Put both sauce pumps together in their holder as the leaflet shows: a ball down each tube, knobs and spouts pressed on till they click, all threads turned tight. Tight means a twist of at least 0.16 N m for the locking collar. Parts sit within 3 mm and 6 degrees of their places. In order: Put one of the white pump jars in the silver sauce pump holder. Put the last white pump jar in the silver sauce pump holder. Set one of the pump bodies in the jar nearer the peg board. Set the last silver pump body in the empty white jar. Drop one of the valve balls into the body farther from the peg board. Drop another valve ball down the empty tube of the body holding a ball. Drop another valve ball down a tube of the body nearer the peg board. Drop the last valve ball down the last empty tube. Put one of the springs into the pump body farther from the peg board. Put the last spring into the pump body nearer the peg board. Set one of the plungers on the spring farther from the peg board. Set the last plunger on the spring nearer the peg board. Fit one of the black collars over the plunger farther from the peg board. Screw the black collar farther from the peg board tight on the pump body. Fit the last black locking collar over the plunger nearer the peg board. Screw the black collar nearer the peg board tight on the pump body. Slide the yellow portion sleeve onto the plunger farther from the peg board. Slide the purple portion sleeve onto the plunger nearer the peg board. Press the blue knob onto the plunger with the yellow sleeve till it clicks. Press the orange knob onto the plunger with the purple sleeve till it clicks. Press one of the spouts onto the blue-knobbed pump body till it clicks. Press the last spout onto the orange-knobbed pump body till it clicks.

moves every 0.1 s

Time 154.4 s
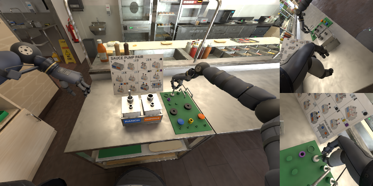C544 R567612381500600500434500575004t515537624i524554626m507558625r490540564l479539557e613561291 L426578331500600500400500496044t515483624i523424626m506423625r490460566l479461559e367546265

R497481498i499495498r500500497
R490472492t501508498i499494498m499495498r500500497l501501498
R480467485l501501498e505482498
R472467480t501509497r500500497l501501498
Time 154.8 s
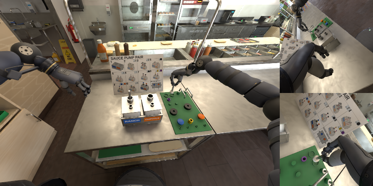C544 R561600377500600501434500575002t515537624i524552625m506557625r490540561l479540555e614556290 L426579331500600500400500496044t515483624i523424626m506423625r490460566l479461559e367546265

R468470476t501510497m500494498r500500497l500500498
R466473474t501511496m500494497l500500498
R465472475m500493497r500501497l500500498
R466472475i498495498l500501498
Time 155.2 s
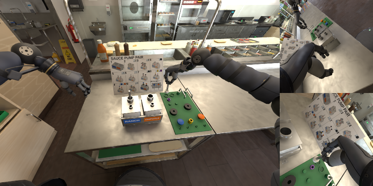C544 R546587366500600501434500575001t515538624i524552625m506557625r490541558l479540552e615550289 L426579331500600500400500496044t515483624i523424626m506423625r490460566l479461559e367546265

R466472475e495482504
R465473475
R465473474r499501499l500501499
R466472475
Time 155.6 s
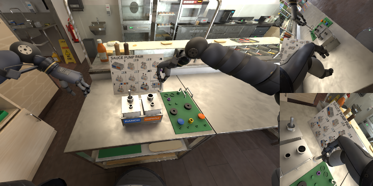C544 R532576356500600501434500575001t515538624i524552625m506557625r490541557l478541551e612542292 L426578331500600500400500496044t515483624i523424626m506423625r490460566l479461559e368546266

R467474475
R468481476
R472491480
R483504488t501509497i499496499r500501500
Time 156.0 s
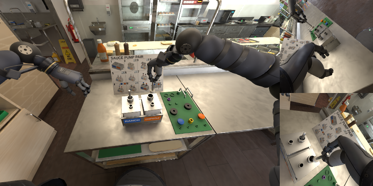C544 R517568345500600501434500575001t515538624i524552625m506557625r490542556l478542551e607537296 L426578331500600500400500496044t515483624i523424626m506423625r490460566l479461559e368546266

R494512495t501507498i499497499m500494497
R499510499
R501504500l500500501
hold
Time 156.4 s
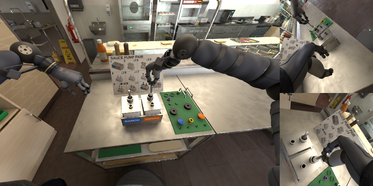C544 R517571344500600500434500575002t515537624i524552625m506557625r490543556l478542551e606538296 L426578331500600500400500496044t515483624i523424626m506423625r490460566l479461559e367546265

hold
R500500499501500501500
R501502499501500503500
R501505499501500503500
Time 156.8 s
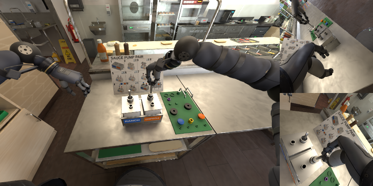C544 R517572344497600501434497575002t515537624i524552625m506557625r490543556l478542551e607539296 L426578331500600500400500496044t515483624i523424626m506423625r490460566l479461559e368546266

R500507499e503501498
R500510499
R500512500
R500518500
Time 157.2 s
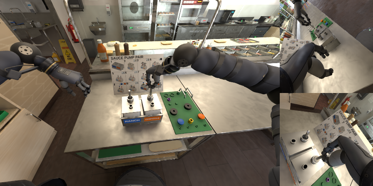C544 R517576344497600502434497575002t515537624i524552625m506557625r490543556l478542551e608541295 L426578331500600500400500496044t515483624i523424626m506423625r490460566l479461559e368546266

R500522500
R500519500
R501514500
R500508499
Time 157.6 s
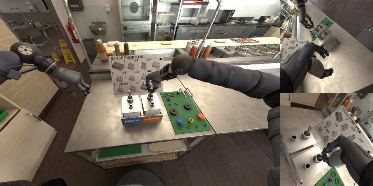C544 R517585344497600502434497575002t515537624i524552625m506557625r490543556l478542551e609545295 L426578331500600500400500496044t515483624i523424626m506423625r490460566l479461559e367546265

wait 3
R500500500t500504499i500499500m500497499
Rt500499500i500500501m500499500
R500499500t500498500i500501500m500502500
Rt500497500i500504500m500503500
